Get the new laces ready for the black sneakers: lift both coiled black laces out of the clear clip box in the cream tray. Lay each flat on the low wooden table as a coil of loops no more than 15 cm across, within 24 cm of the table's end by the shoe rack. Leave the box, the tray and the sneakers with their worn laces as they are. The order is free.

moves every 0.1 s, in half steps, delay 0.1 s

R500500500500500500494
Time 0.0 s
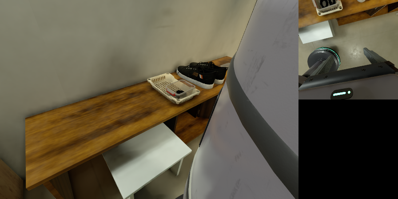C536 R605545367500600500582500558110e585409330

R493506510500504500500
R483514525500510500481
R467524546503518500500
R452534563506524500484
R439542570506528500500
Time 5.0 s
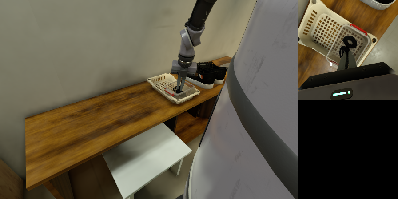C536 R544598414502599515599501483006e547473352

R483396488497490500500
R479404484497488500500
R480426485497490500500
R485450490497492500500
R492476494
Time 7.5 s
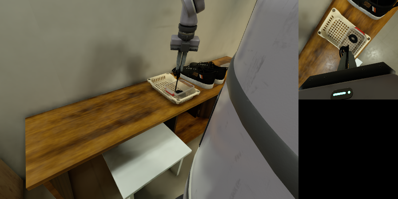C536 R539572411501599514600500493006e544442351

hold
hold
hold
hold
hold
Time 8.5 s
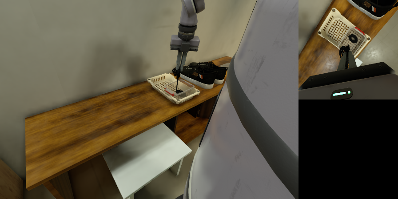C536 R539572411501599514600500493006e544442351

hold
hold
hold
hold
hold
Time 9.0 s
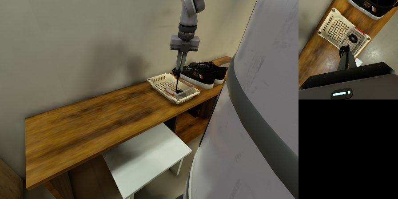C536 R539572411501599514600500493006e544442351

hold
hold
hold
hold
R477502500499494499500
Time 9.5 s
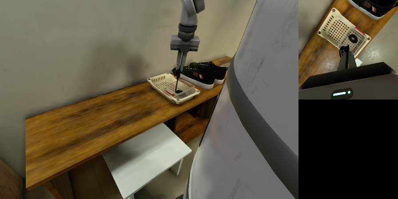C536 R539572411501599514600500493006e544442351

R451504495499490499500
R425504489500486500500
R406504485500482503500
R394506480499480501500
R392508474500480500500
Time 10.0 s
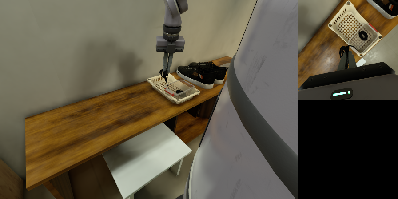C536 R520573408500599513600500505006e534443350

R393508467499480501500
R395506463499480501500
R396506458499480501500
R398506454500478503500
R399506450500478503500
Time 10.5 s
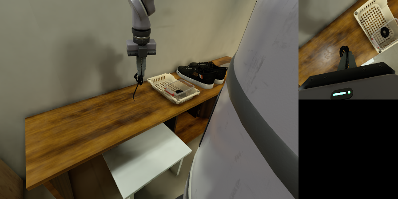C536 R491575398498599513597499524005e517446344

R402508447499480501500
R405508442499480501500
R408508439499480501500
R409506435499480501500
R411506430499478501500
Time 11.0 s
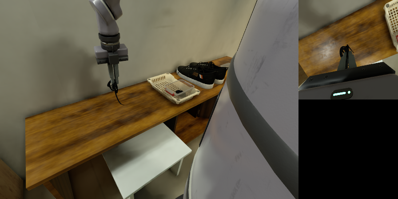C536 R464577382496599512591499542005e501448335

R417506428499478501500
R421506424497480500500
R422506419497480500500
R425508417499480501500
R431508414499480501500
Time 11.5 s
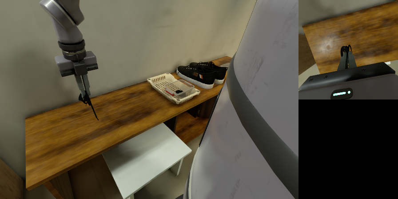C536 R442578361494599510581499559005e487450323

R432506412499478501500
R437508411499478501500
R442514408499480501500
R451530414497484500500
R460546427497486500500
